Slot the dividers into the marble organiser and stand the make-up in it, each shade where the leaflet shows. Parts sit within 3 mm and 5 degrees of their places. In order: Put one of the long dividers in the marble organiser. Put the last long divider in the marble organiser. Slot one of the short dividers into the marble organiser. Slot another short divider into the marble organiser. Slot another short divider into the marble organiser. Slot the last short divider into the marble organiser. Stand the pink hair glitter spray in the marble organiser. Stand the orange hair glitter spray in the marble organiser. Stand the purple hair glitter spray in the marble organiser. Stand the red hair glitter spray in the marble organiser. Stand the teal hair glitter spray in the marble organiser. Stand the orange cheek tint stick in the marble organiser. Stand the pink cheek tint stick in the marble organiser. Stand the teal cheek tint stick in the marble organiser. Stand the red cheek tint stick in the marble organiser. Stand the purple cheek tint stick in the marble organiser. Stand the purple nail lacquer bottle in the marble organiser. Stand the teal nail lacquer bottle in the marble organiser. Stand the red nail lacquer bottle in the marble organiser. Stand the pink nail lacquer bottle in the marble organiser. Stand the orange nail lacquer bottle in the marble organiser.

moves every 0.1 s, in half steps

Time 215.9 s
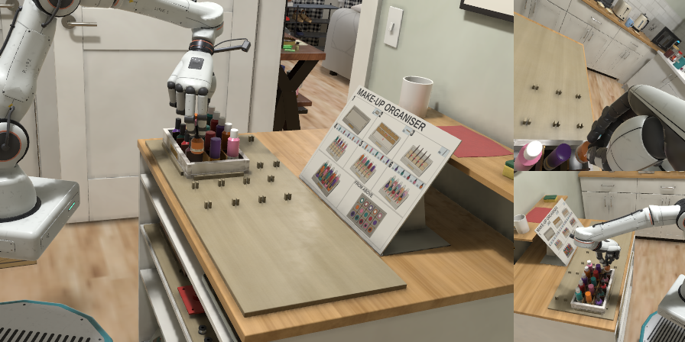C524 R474632614500600498485498401006t522554677i534579678m509583678r486560580l469560572e392550588

hold
R501508502500500503500
R504520505496500505500
R502532503
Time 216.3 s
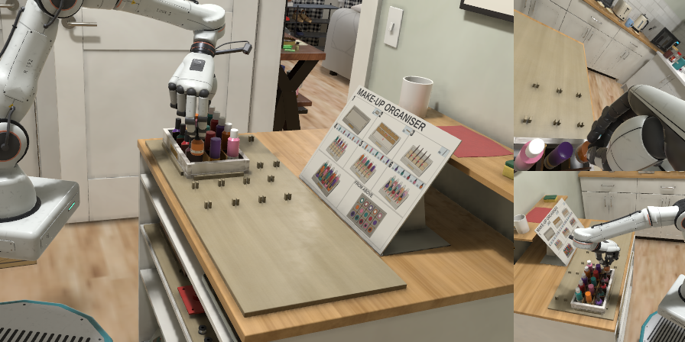C524 R474634614498600497485497401006t522554677i534579678m509583678r486560580l469560572e394551590

R500538500
R498534497
R499530498t502510497m500494497
R497520500
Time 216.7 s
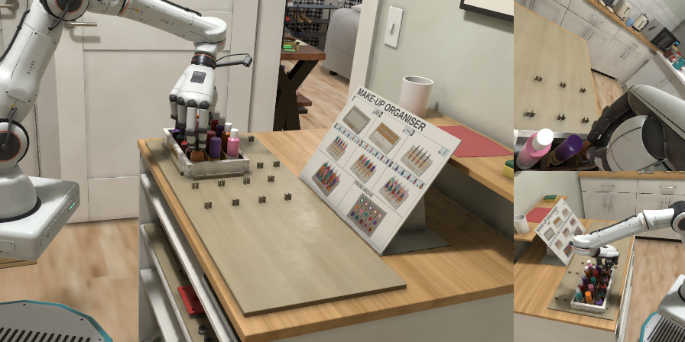C524 R474642614498600496485496401006t522554677i534579678m509583678r486560580l469560572e395552591

R499512498
hold
hold
hold
